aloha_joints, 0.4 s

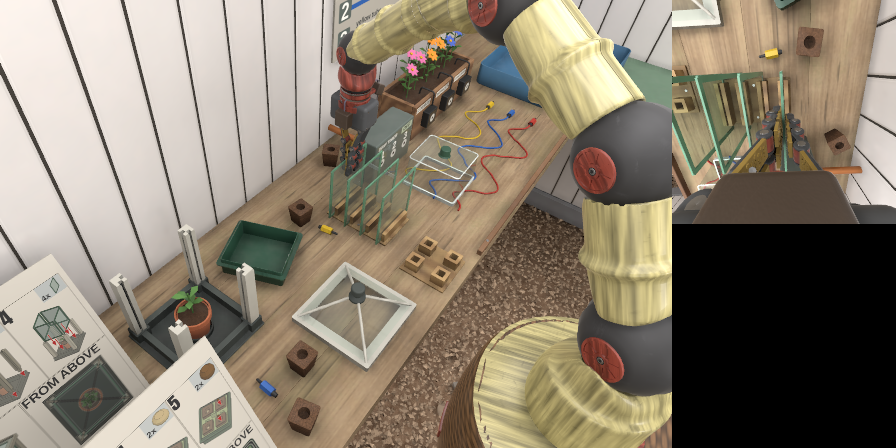R joints 40 31 26 72 1 49 -116, 575 -432 130, 0 0 -100, 97 -25 0, 4. Torso joints 256. Camera 290 434 879, 23 -65 -72, -92 -38 5
[0.692, 0.533, 0.457, 1.263, 0.014, 0.864, -2.017, 0.03, 0.256]

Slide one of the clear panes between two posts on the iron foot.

[0.692, 0.521, 0.450, 1.265, 0.013, 0.879, -2.017, 0.00, 0.256]
